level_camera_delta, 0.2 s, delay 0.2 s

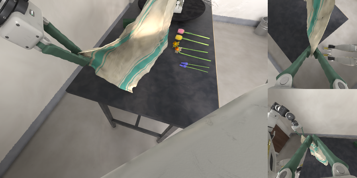R 115 -19 415, -91 41 -2, 0 6 100, 2. L -148 238 259, 43 87 22, 40 4 -92, 2. Camera 505, 0 84 54, 100 0 0

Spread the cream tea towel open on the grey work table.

R567552486496511493499 L514461475494504516498
